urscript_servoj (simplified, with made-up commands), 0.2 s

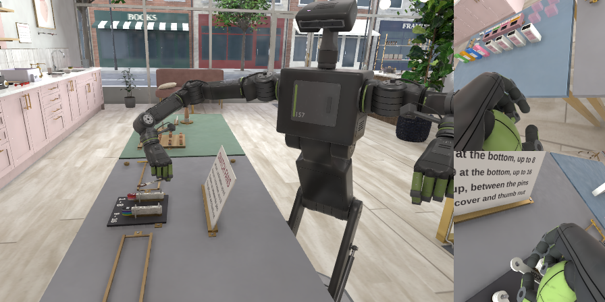R joints 64 74 -80 80 124 -65 -82, 430 -402 98, -1 0 -100, 26 97 0, 2, tips 18 34 106, 18 57 107, 7 44 67, -10 42 59, -21 40 54. L joints 78 89 -70 119 81 -63 22, 429 370 267, 1 0 -100, -98 19 -1, 8, tips 17 -30 107, 18 -64 108, 7 -43 74, -10 -40 66, -22 -39 60. Torso joints 462. Base. Camera 1119 382 561, -76 -56 -32, -60 80 2
right: servoj([1.1162, 1.2906, -1.3964, 1.4044, 2.1581, -1.1313, -1.4368])
right: rq_move(251)
right: set_thumb([0.018, 0.034, 0.106])
right: set_index([0.018, 0.057, 0.107])
right: set_middle([0.007, 0.044, 0.067])
right: set_ring([-0.010, 0.042, 0.059])
right: set_little([-0.021, 0.040, 0.054])
left: servoj([1.3635, 1.5490, -1.2132, 2.0822, 1.4050, -1.0913, 0.3821])
left: rq_move(232)
left: set_thumb([0.017, -0.030, 0.107])
left: set_index([0.018, -0.064, 0.108])
left: set_middle([0.007, -0.043, 0.074])
left: set_ring([-0.010, -0.040, 0.066])
left: set_little([-0.022, -0.039, 0.060])
set_torso([0.462])
set_base([0.000, 0.000, 0.0000])

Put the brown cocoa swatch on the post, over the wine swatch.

right: servoj([1.0870, 1.3263, -1.3883, 1.3697, 2.1768, -1.0384, -1.2884])
right: rq_move(255)
right: set_thumb([0.018, 0.036, 0.105])
right: set_index([0.018, 0.055, 0.106])
right: set_little([-0.021, 0.040, 0.055])
left: rq_move(233)
left: set_middle([0.007, -0.044, 0.073])
left: set_little([-0.021, -0.040, 0.059])
set_base([0.000, 0.000, 0.0001])
